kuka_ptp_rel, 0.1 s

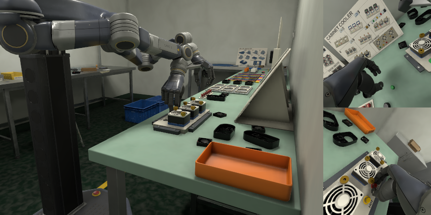R joints -39 91 -115 34 95 -110 152, 435 138 32, 0 0 -100, 13 -99 0, 18, tips 15 30 124, 23 63 126, 6 63 125, -10 40 66, -22 39 60. L joints 88 70 -71 106 67 -76 10, 453 404 99, 0 0 -100, -100 0 0, 24, tips 15 -27 124, 23 -66 125, 6 -67 126, -10 -40 66, -22 -39 59. Torso joints 476. Base. Camera 777 -634 267, -45 85 -26, 88 47 0

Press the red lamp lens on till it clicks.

R: GRIP(8.4)
R: SET_index({index_x 0.0, index_y -1.4, index_z -0.5})
L: GRIP(24.0)
